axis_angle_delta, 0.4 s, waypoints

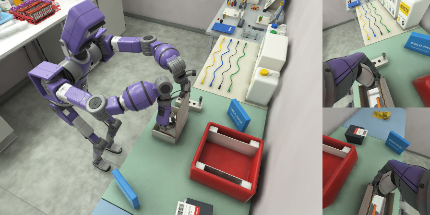R 671 -97 167, 29 37 -88, -8 -91 -41, 3, tips 15 37 124, 21 52 125, 4 57 126, -12 60 121. L 672 97 169, 28 -37 -88, 7 -91 41, 3, tips 15 -36 124, 21 -52 125, 4 -57 126, -13 -61 121. Base. Camera 872 -670 993, -27 59 -76, 91 42 0

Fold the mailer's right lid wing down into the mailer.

right position: 0.0 0.0 0.0; rotation: 0.69 -0.17 -0.70 0.1; gripper: 0.0; thumb: 0.2 1.5 -0.6; index: -0.1 -0.6 -0.3; middle: 0.1 -0.7 -0.3; ring: 0.0 -0.3 -0.1
left position: 0.0 -0.1 0.0; rotation: -0.58 -0.22 0.78 0.1; gripper: 0.0; thumb: 0.2 -1.6 -0.6; index: -0.1 0.6 -0.3; middle: 0.0 0.7 -0.3; ring: 0.1 0.3 -0.1
base: 0.0 0.0 0.0
